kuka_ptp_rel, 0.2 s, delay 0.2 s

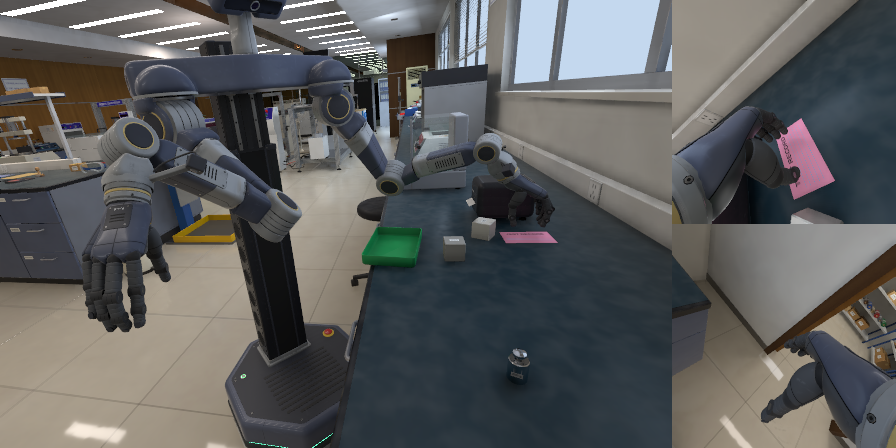R joints -32 48 69 126 -32 -101 -39, 402 -341 176, -1 0 -100, 91 -42 -1, 96, tips 15 -12 123, 21 106 124, 4 106 125, -13 107 122, -28 104 102. L joints 74 40 -49 79 17 -71 22, 475 565 49, 0 0 -100, -71 -71 0, 56, tips 15 -11 124, 21 -82 126, 4 -82 125, -12 -83 122, -27 -85 109. Torso joints 510. Camera 908 -315 417, -80 48 -36, 54 83 -10

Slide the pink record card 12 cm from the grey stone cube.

R: PTP_REL {A1 1.12, A2 0.02, A3 -0.05, A4 -0.72, A5 0.16, A6 0.32, A7 -0.34}
L: GRIP(55.9)
